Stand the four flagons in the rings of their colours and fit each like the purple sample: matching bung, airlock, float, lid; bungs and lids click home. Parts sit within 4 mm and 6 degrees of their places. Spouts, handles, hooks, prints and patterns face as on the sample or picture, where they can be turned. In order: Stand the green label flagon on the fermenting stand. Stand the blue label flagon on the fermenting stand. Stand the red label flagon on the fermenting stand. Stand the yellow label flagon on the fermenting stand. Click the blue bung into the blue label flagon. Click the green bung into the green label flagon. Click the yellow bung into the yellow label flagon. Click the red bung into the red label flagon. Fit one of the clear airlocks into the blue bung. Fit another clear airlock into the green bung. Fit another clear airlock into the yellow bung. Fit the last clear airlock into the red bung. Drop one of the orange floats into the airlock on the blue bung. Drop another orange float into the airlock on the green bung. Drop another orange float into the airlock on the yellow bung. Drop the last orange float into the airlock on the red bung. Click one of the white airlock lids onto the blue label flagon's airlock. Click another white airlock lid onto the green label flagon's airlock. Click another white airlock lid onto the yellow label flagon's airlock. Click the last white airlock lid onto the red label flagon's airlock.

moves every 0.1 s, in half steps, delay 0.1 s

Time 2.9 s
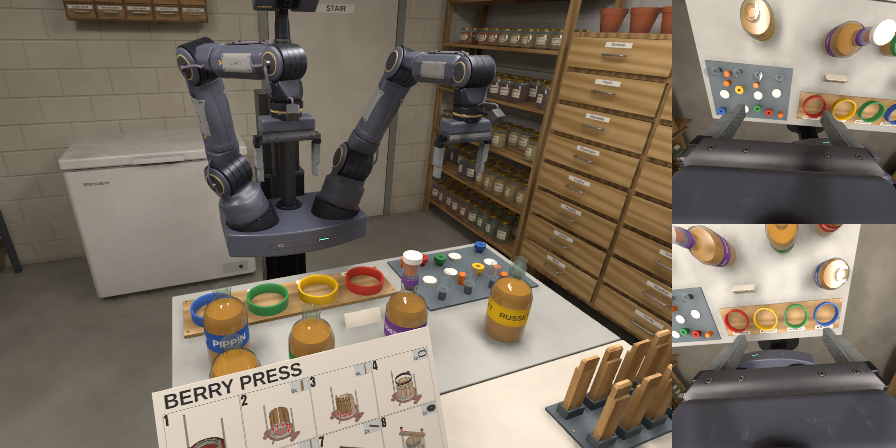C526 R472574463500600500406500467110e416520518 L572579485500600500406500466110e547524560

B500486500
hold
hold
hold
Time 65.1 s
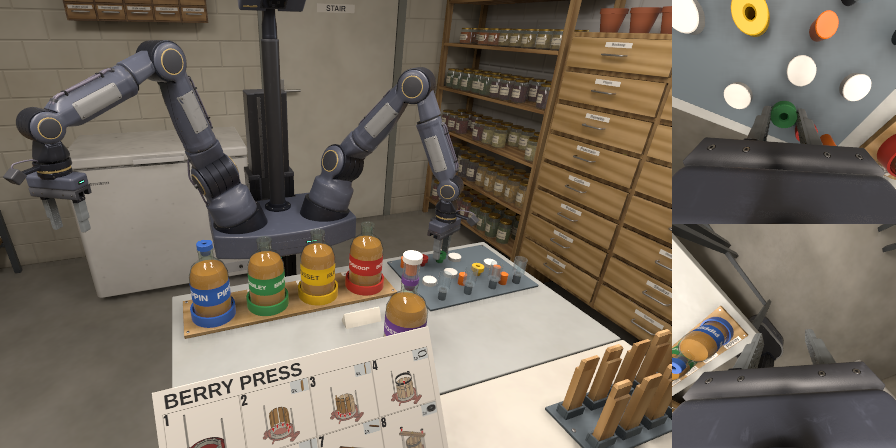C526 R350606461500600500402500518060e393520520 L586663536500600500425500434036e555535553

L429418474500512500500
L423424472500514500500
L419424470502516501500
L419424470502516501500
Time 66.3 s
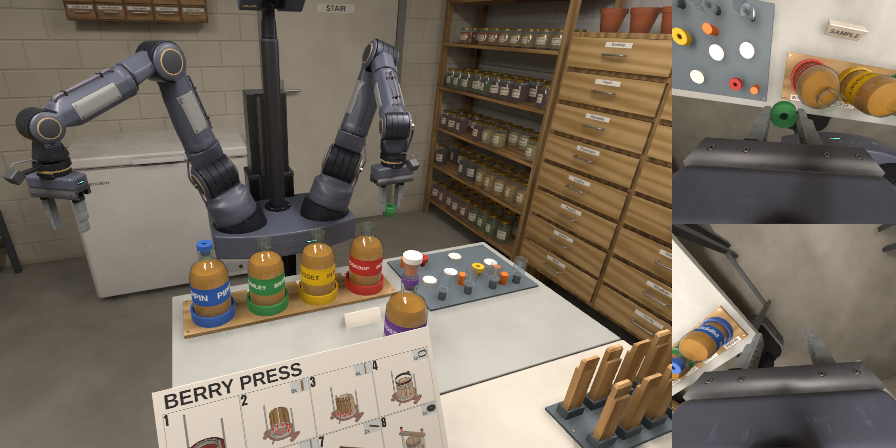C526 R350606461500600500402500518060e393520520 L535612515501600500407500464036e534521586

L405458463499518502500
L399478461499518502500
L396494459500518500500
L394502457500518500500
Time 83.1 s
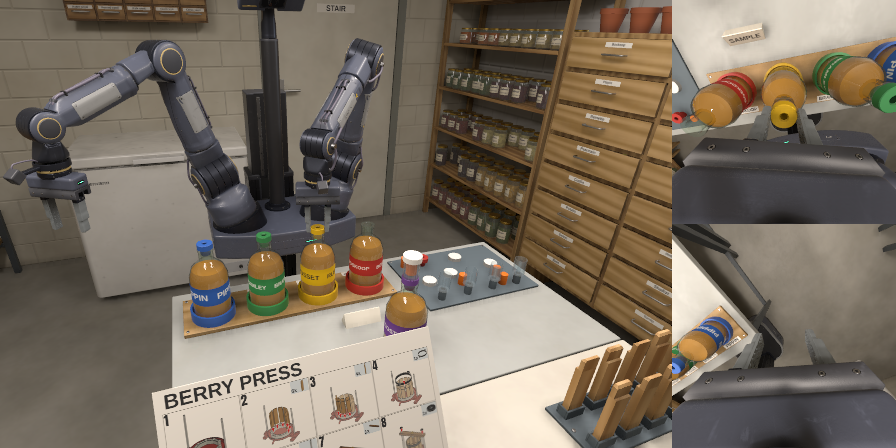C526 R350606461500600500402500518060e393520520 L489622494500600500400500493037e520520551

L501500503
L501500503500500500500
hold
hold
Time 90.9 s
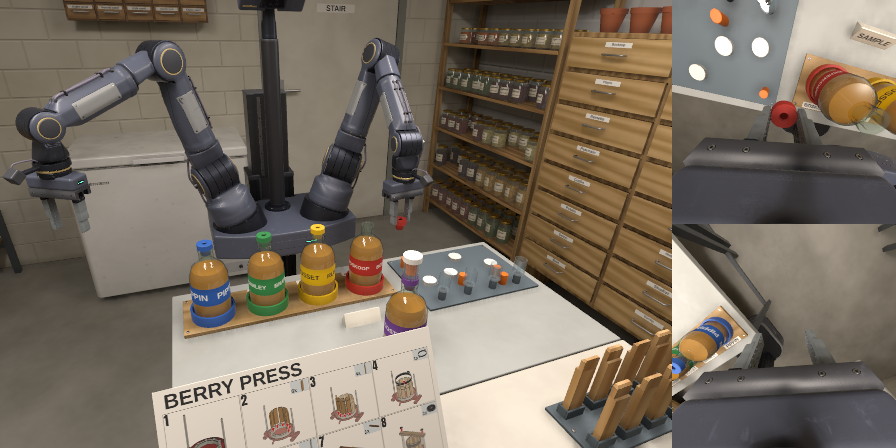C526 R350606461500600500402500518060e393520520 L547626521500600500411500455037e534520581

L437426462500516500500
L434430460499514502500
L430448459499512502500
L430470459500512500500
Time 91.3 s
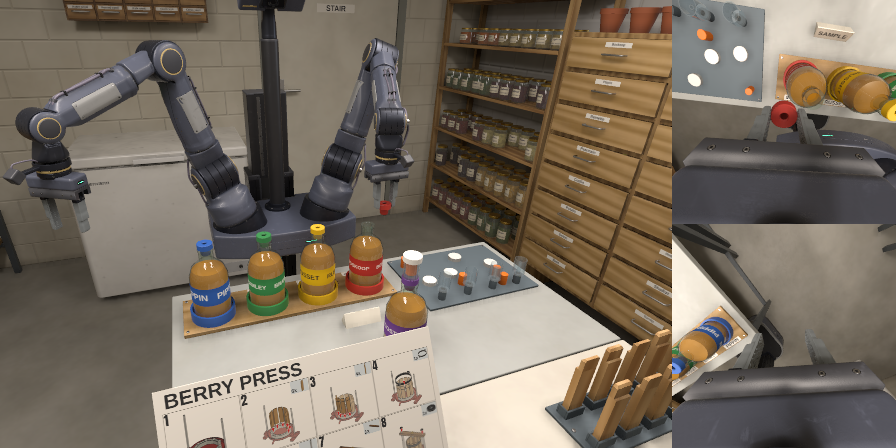C526 R350606461500600500402500518060e393520520 L533611512500600500406500465037e534521584

L445502469500510500500
L472526483
L489522494499502502500
L497508501
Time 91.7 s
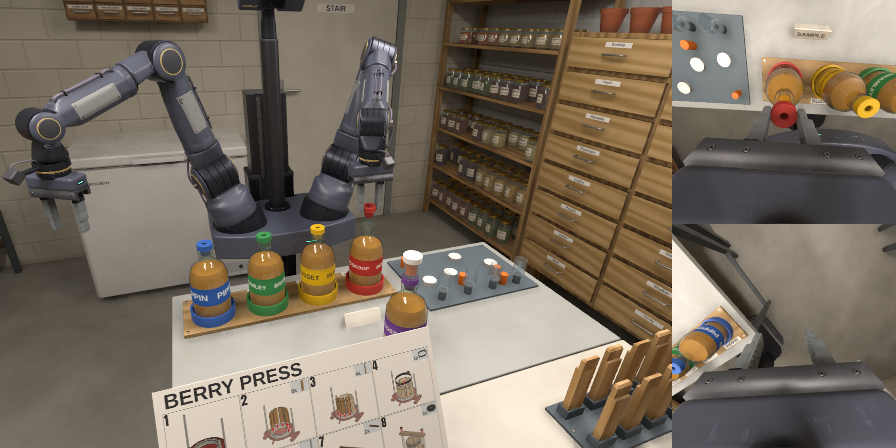C526 R350606461500600500402500518060e393520520 L524612506501600500405501470037e532519577

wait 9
L501500503
hold
hold
hold
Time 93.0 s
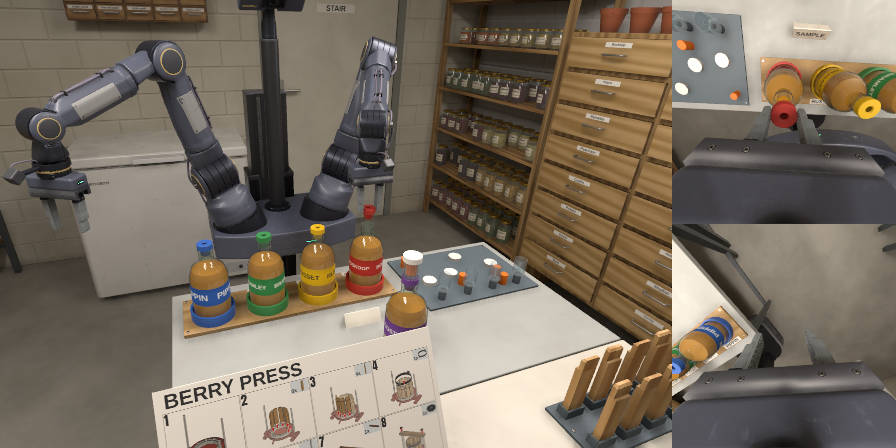C526 R350606461500600500402500518060e393520520 L524613506500600500405500470037e532519576

L500514504
L500530504
L500534504
L501528503
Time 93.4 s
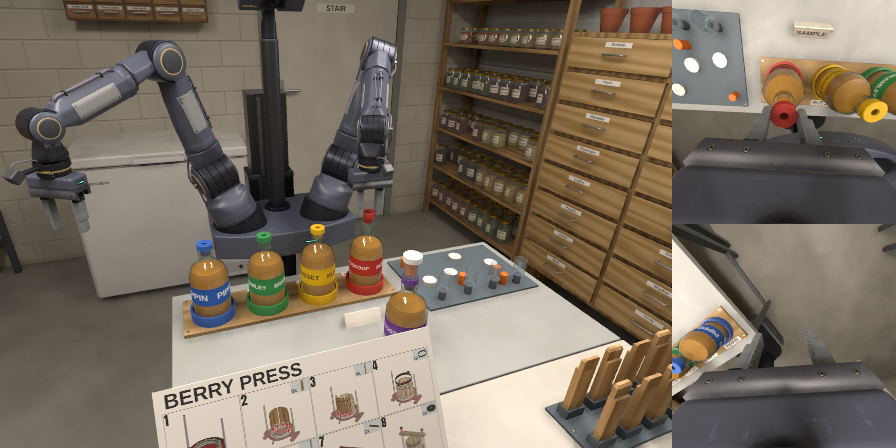C526 R350606461500600500402500518060e393520520 L524617507500600500404500470037e531519574

L501524503
L501524503
L501524503
L501522503
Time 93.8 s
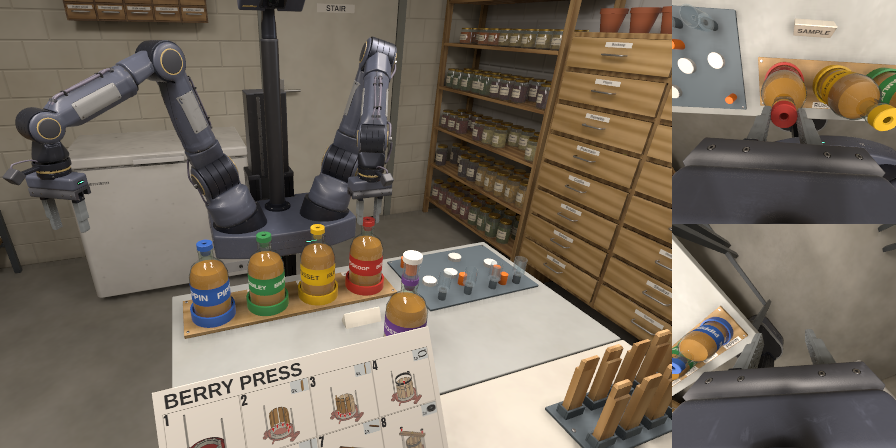C526 R350606461500600500402500518060e393520520 L524622506500600500404500470037e531519571

L500522504
hold
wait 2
L500512504
L500502504502500501513
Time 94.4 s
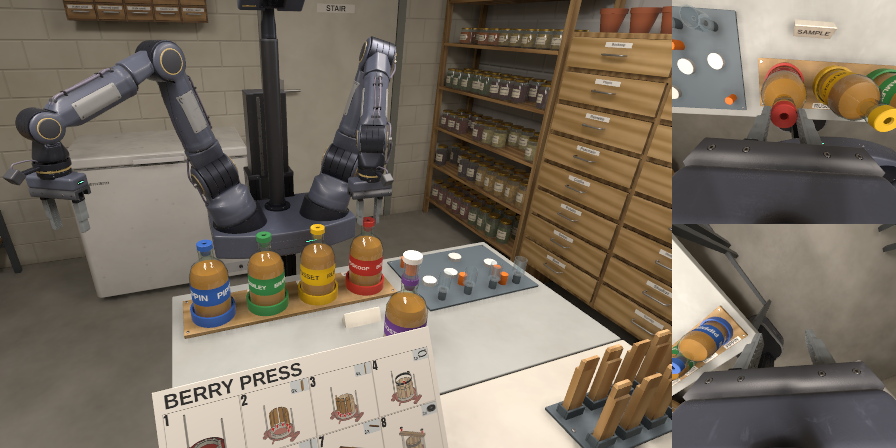C526 R350606461500600500402500518060e393520520 L524622506500600499405500470037e531519571

L500500504
hold
hold
hold
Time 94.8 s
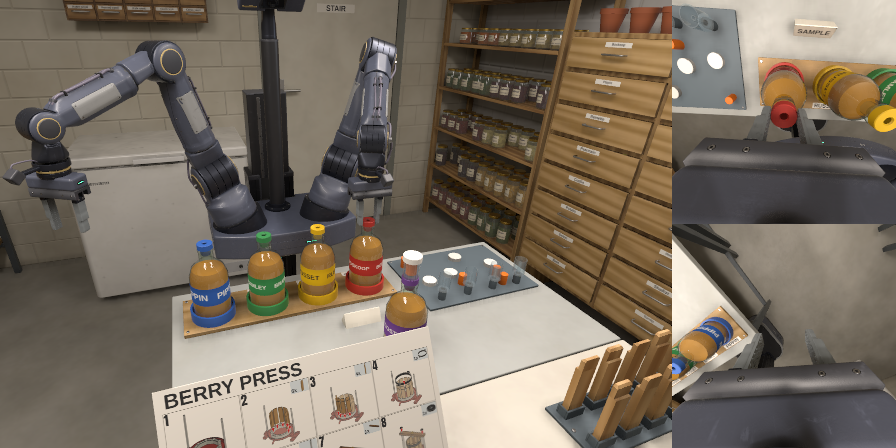C526 R350606461500600500402500518060e393520520 L524623507500600500405500470049e531519571

hold
hold
hold
L502476501
L509454499
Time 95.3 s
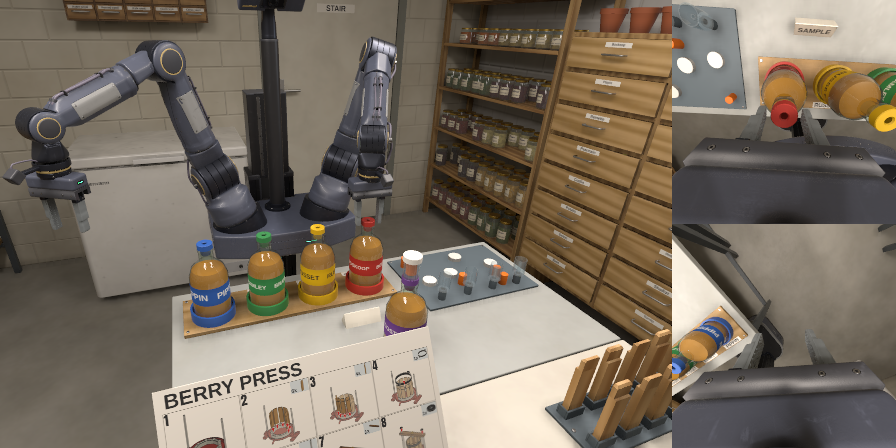C526 R350606461500600500402500518060e393520520 L524621507500600500405500470050e531519572

L538454490498496499500
L569468481500494500500
L590492476500492500500
L596516476500490500500
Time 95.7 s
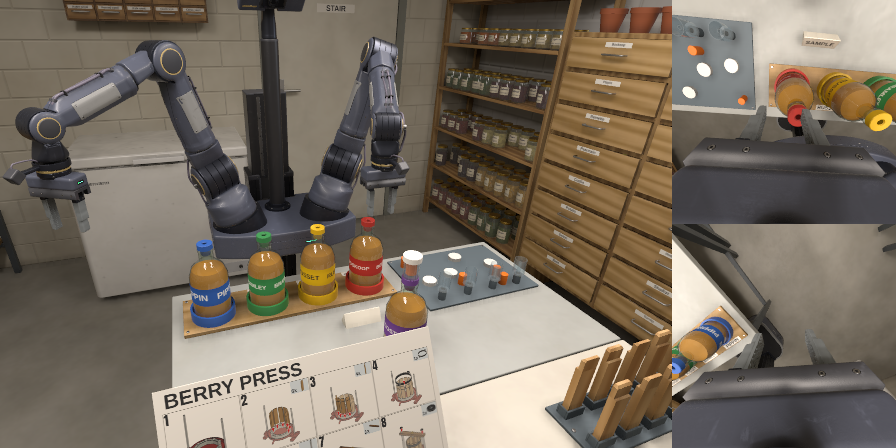C526 R350606461500600500402500518060e393520520 L534614503500600500405500467050e532519574

L596536476500488500500e497504439
L593546475500488500500
L586554476499490497500
L582558479499490497500
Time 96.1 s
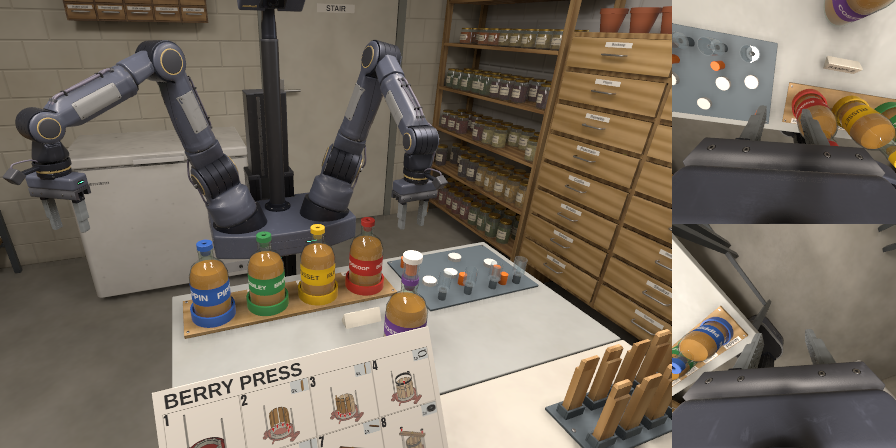C526 R350606461500600500402500518060e393520520 L554622498499600501409500460050e532521562

L580564479498490499500
L578566480498490499500
L571572481500490500500
L559570484500492500500
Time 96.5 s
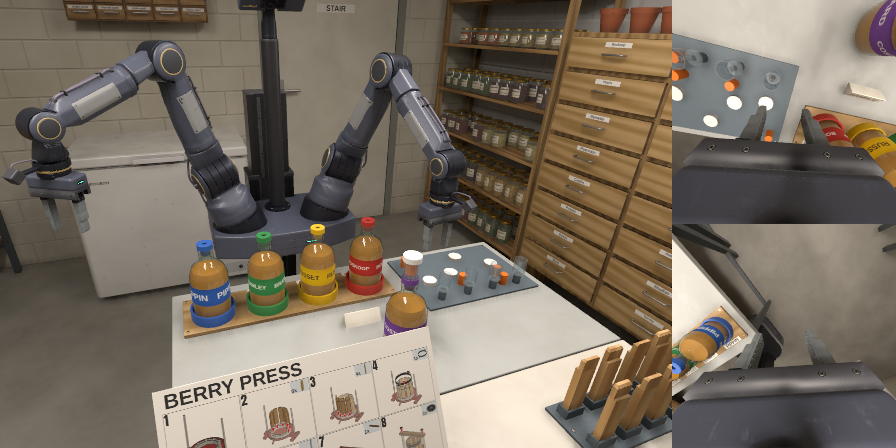C526 R350606461500600500402500518060e393520520 L573638492499600501412500452050e540529542

L536560490498494499500
L518548498
L504526501
hold
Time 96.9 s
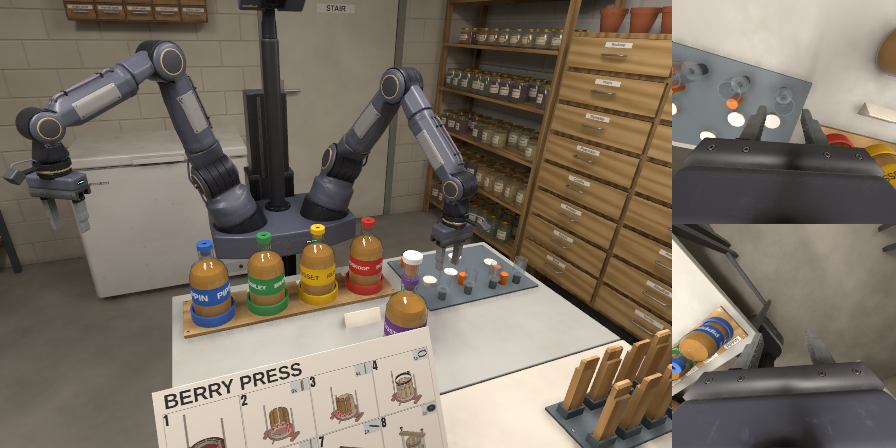C526 R350606461500600500402500518060e393520520 L578648491500600500414500450050e544535536

hold
hold
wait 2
L501514503
L501530503
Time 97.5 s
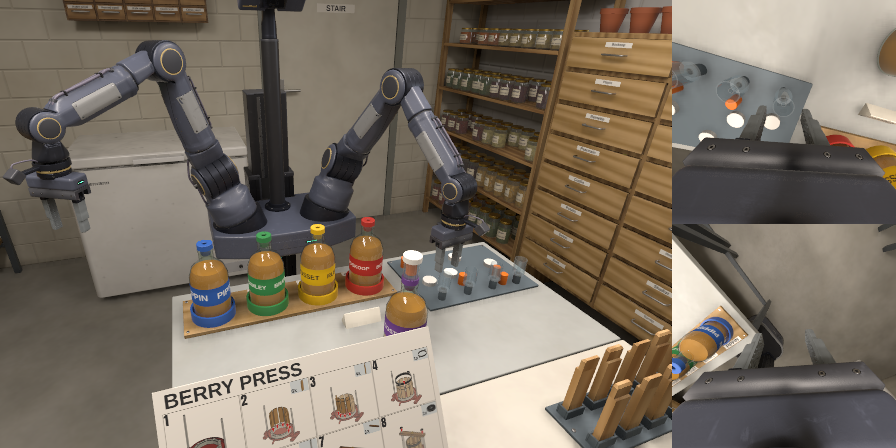C526 R350606461500600500402500518060e393520520 L578648491500600500414500450050e544535536

L499540502
L499540502
L500534504
L501524503
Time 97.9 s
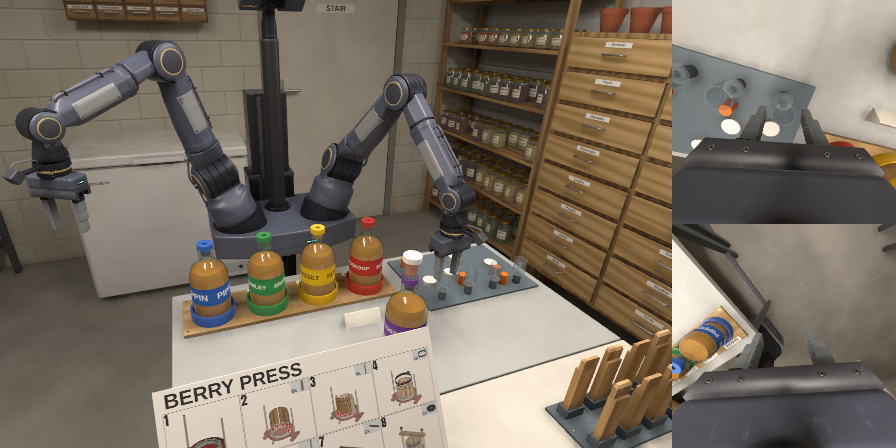C526 R350606461500600500402500518060e393520520 L578656491500600500414500450050e546539532

L499512502
hold
hold
L499498502500500500481
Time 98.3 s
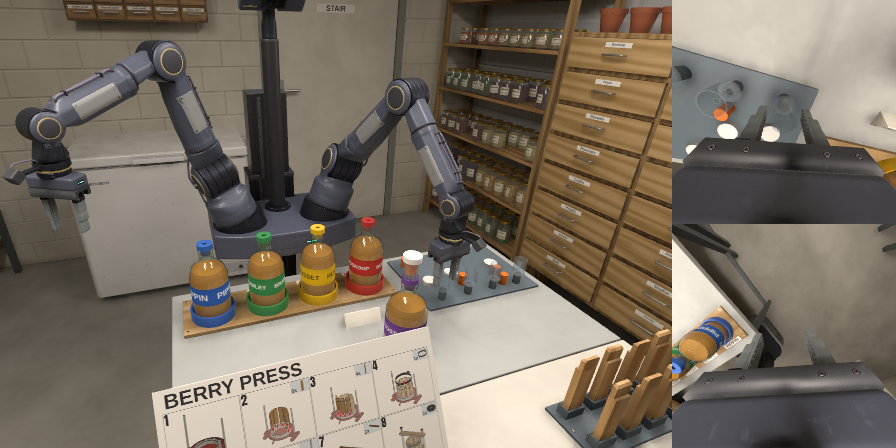C526 R350606461500600500402500518060e393520520 L578660491500600500414500450050e547540530

hold
hold
hold
hold
hold
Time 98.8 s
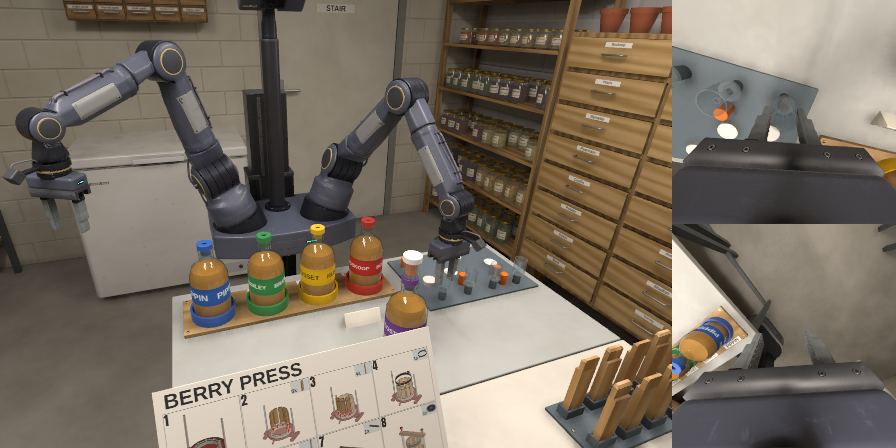C526 R350606461500600500402500518060e393520520 L578660491500600500414500450035e547540530

L501500503500500500495
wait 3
L500478500
L497456501
L489438500
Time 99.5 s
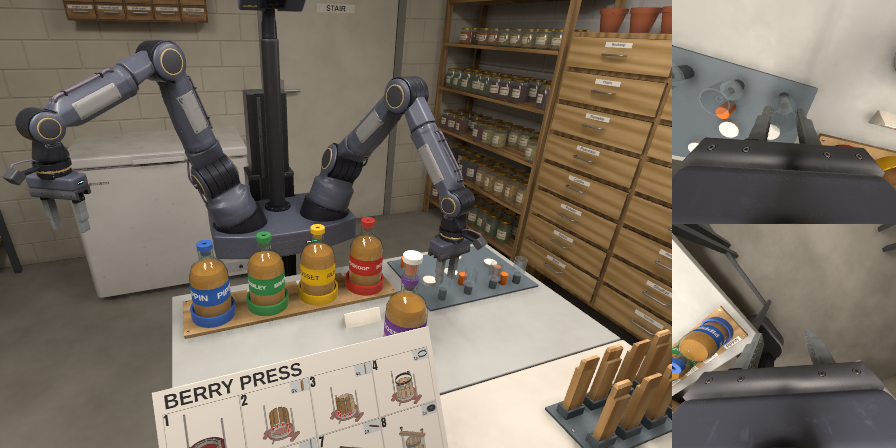C526 R350606461500600500402500518060e393520520 L578657491500600500414500450035e547540531

L475432499500504500500
L444434494500508500500
L420442492500510500500
L406450489500510500500
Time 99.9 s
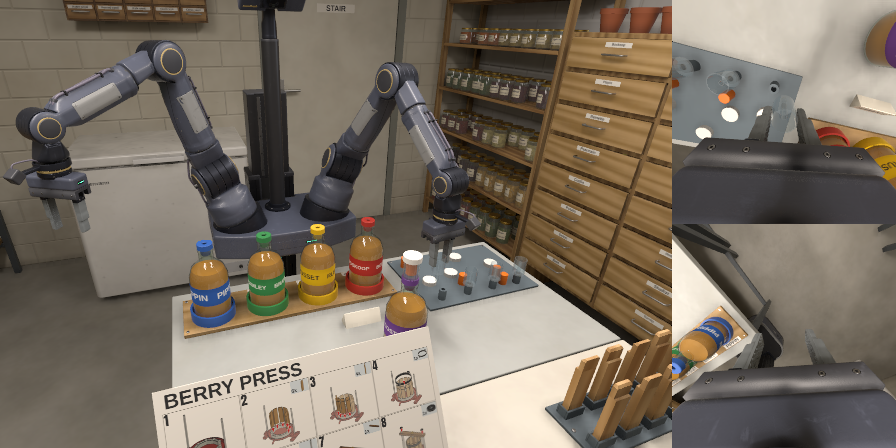C526 R350606461500600500402500518060e393520520 L570643490500600500412500453035e541532538

L402454489502510501500
L400458488500512500500
L398458488500512500500
L400458488500512500500
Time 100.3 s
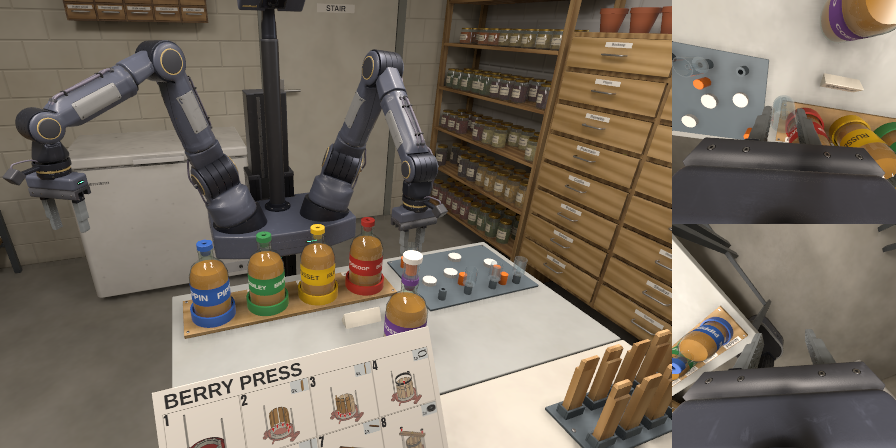C526 R350606461500600500402500518060e393520520 L546632487501600500408501461035e529524546

L400458488499512502500
L400458488499514502500
L400458488502514501500
L400458488502514501500
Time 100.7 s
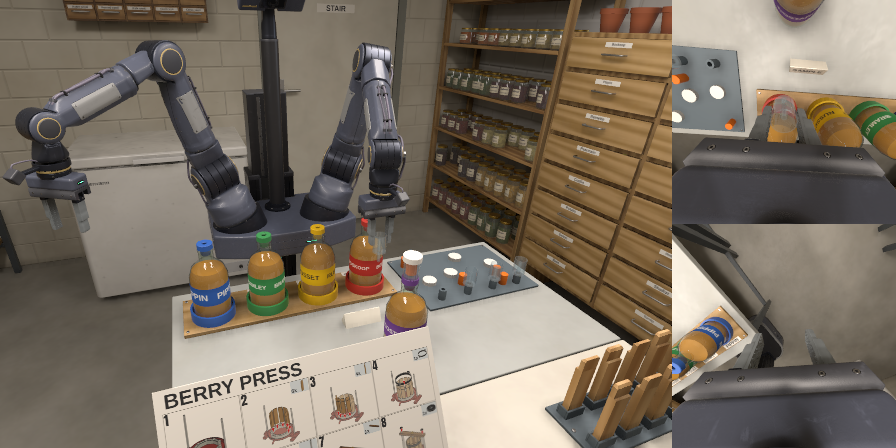C526 R350606461500600500402500518060e393520520 L527625484500600500405500470035e525522549

L400460488499514502500
L402460489499514502500
L402458489500514500500e463496497
L404460490500514500500e460498494
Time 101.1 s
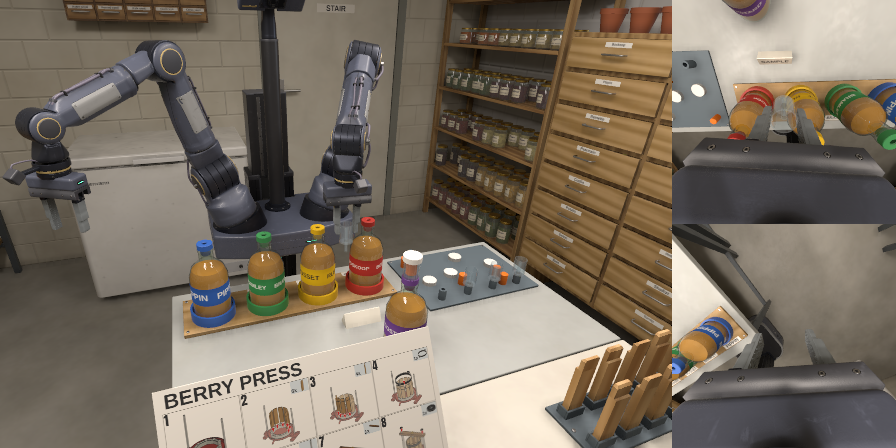C526 R350606461500600500402500518060e393520520 L505616481500600500402500480035e518520550

L401460491499514502500
L399458490499516502500
L404458490500514500500
L404460490500514500500
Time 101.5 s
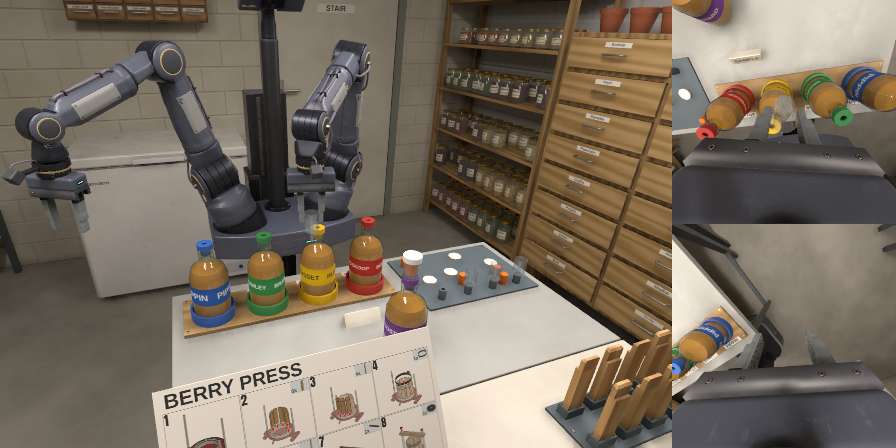C526 R350606461500600500402500518060e393520520 L483607479500600500400500491035e510520548

L402460489500514500500
L402460489499514502500
L402462489499512502500
L400470488500512500500
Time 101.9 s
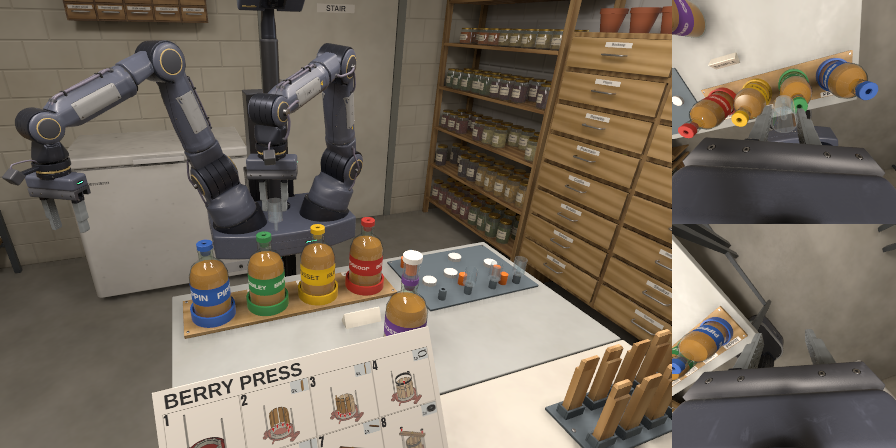C526 R350606461500600500402500518060e393520521 L462598476500600500400500501035e500522543

L397478490500512500500
L395492489499512502500
L395504489499512502500
L396514487499512502500
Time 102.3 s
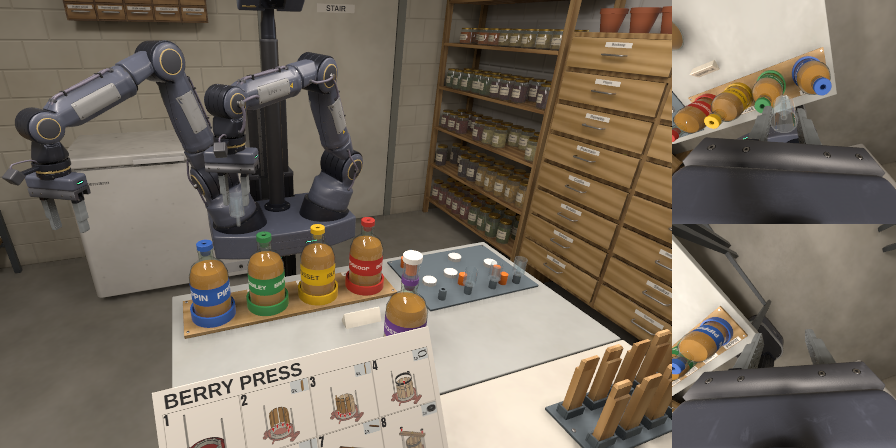C526 R350606461500600500402500518060e393520521 L436595473500600500401500511035e484529534

L405520491499510502500
L436528495498506499500
L465532498498504499500
L487522500499502502500
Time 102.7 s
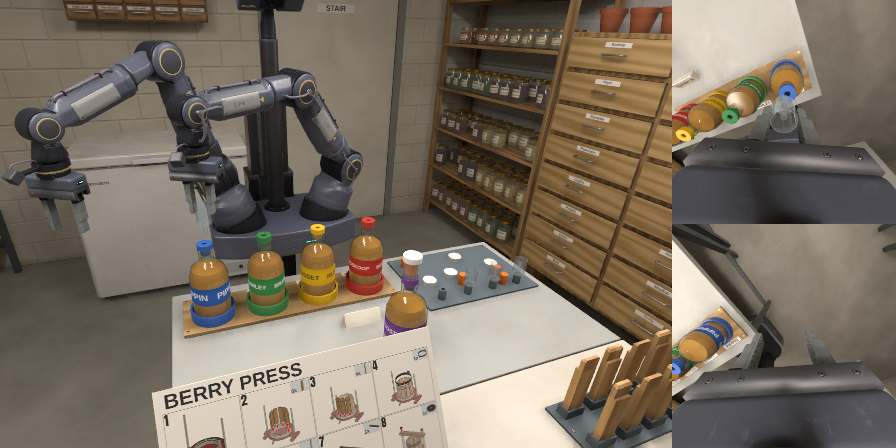C526 R350606461500600500402500518060e393520521 L422600471501600500401501516035e474536530

hold
hold
hold
hold
hold
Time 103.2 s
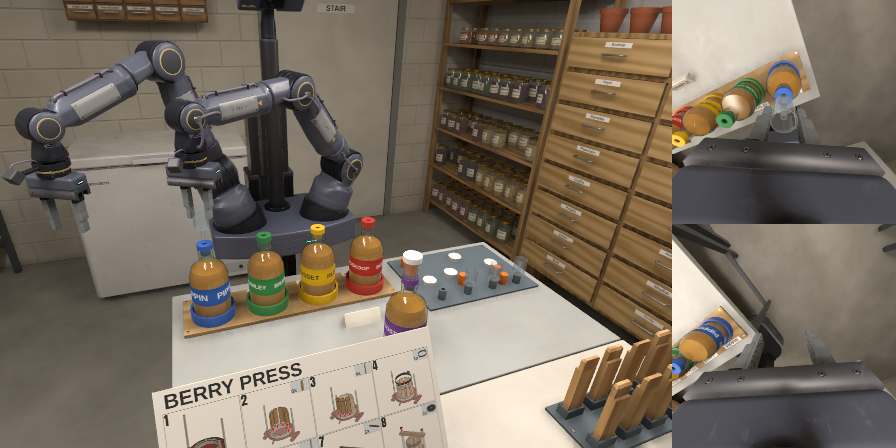C526 R350606461500600500402500518060e393520521 L421602471500600500401500517035e473538529

hold
L500512504
L500526504
L500532504
L501528503
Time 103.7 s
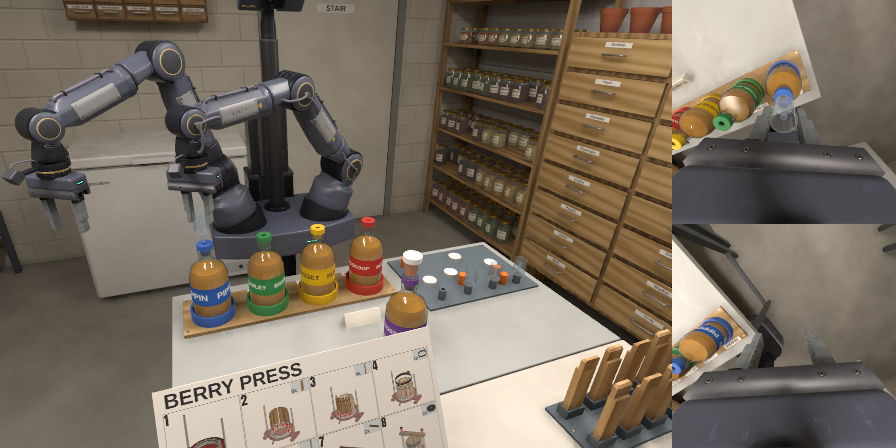C526 R350606461500600500402500518060e393520521 L421607471500600500401500516035e473538529

L501530503
L501534503
L501536503
L501536503
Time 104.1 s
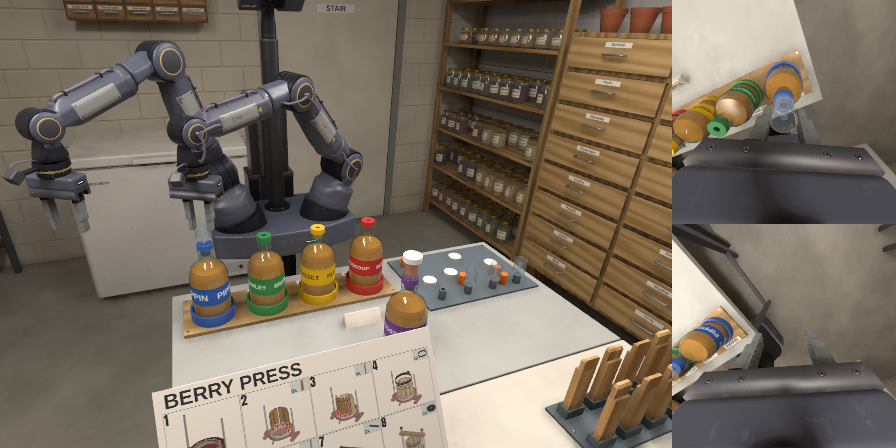C526 R350606461500600500402500518060e393520520 L421611471500600500401500516035e472538528

L501526503
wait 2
L501508503
L501502503501500498513
L501500503
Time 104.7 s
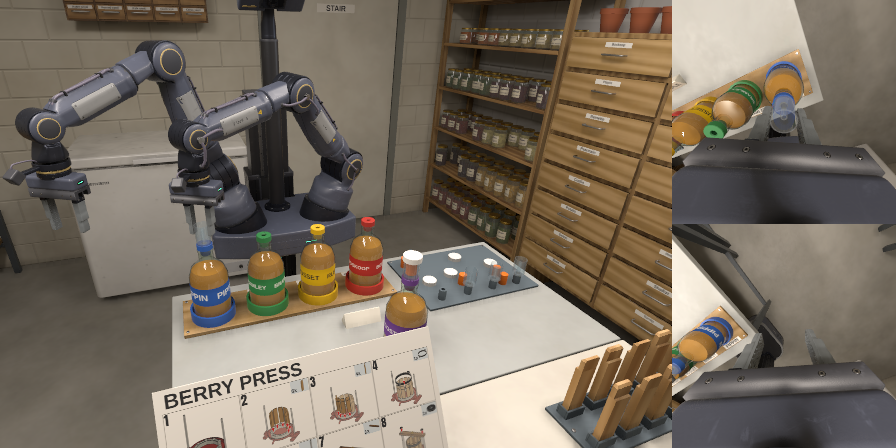C526 R350606461500600500402500518060e393520520 L421613471500600500401500516035e472539528

hold
hold
hold
hold
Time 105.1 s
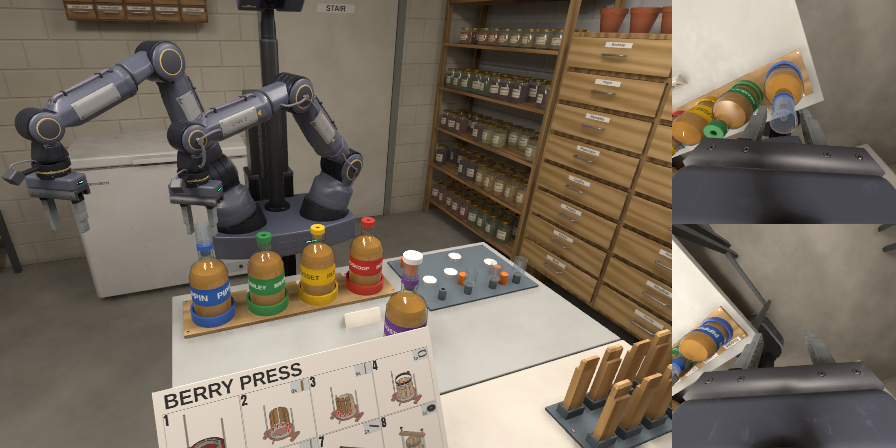C526 R350606461500600500402500518060e393520521 L421613471501600500401501516048e472539528

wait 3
L501474503
L507448505
L531438507499498502500
L562446512500494500500
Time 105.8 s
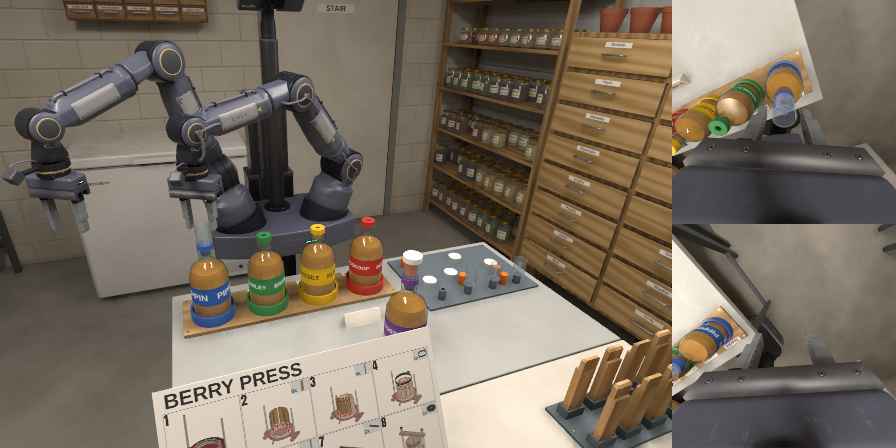C526 R350606461500600500402500518060e393520521 L421608471501600500401500516048e473538529

L590466516500490500500
L604488519500488500500e563454538
L610500519500488500500
L610506519500488500500
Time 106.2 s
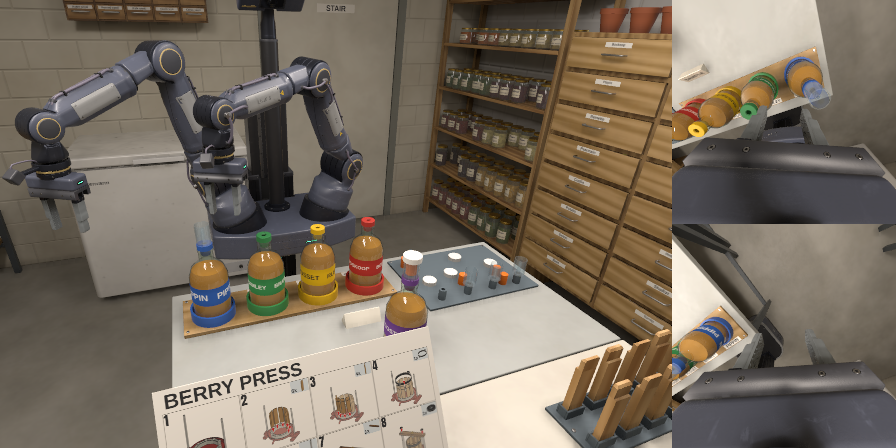C526 R350606461500600500402500518060e393520521 L441601474500600500400500509048e489526537

L608512519500488500500
L608514519501488498500
L606518518501488498500
L606522518500486500500
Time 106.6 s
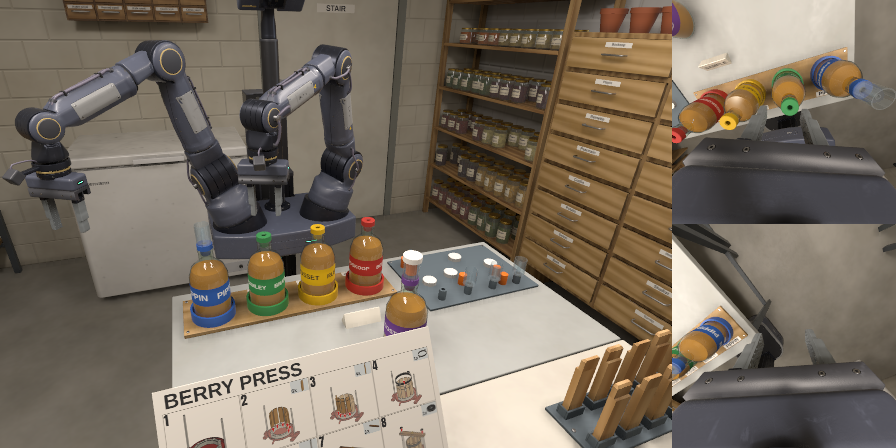C526 R350606461500600500402500518060e393520520 L462603477500600500400500501048e499522543

L606524518500486500500
L604524519500486500500
L604528517500486500500
L604528517501486498500
